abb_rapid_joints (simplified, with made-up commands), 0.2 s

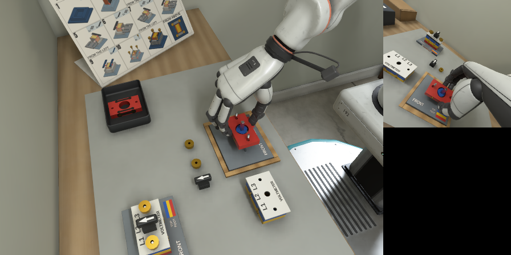R joints 20 -5 142 51 16 -74, 492 -87 880, -1 0 -100, 100 -1 -1, 48, tips 22 31 176, 34 101 178, 9 101 178, -14 60 79, -31 59 72. Torso joints 468. Camera 712 295 1426, -15 -59 -79, -95 30 -5
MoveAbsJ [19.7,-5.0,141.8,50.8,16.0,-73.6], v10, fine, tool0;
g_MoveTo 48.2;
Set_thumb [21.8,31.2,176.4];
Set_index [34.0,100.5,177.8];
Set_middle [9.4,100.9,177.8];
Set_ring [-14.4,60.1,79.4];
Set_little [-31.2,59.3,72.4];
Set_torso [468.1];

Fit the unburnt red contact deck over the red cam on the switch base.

MoveAbsJ [19.8,-4.3,142.0,54.7,15.5,-77.4], v80, fine, tool0;
g_MoveTo 33.6;
Set_thumb [23.7,55.3,170.7];
Set_index [32.5,87.1,175.0];
Set_middle [8.8,88.1,173.9];
Set_ring [-14.3,59.9,79.4];
Set_little [-30.6,59.2,72.3];
